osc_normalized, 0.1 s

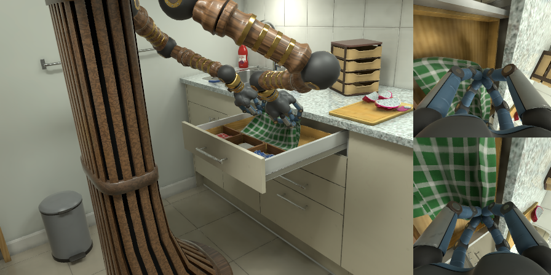R 653 -114 890, 65 0 -76, 54 -70 46, 7, tips 0 -14 174, 13 -2 172, 0 12 172, -14 -2 173. L 653 115 890, 65 0 -76, 54 71 46, 4, tips 0 14 174, 11 -1 172, 0 -10 171, -7 2 170. Base. Camera -431 -1204 1413, 47 81 -35, 84 -53 -8

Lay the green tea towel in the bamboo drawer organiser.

[0.032, -0.001, -0.038, 0.011, -0.021, -0.002, 1.00, 0.000, 0.000, 0.000, 0.000, 0.000, 0.000, 0.000, 0.000, 0.000, 0.000, 0.000, 0.000, 0.034, 0.003, -0.036, 0.003, -0.023, 0.006, 1.00, 0.000, 0.000, 0.000, 0.000, 0.000, 0.000, 0.000, 0.000, 0.000, 0.000, 0.000, 0.000, 0.000, 0.000, 0.000]
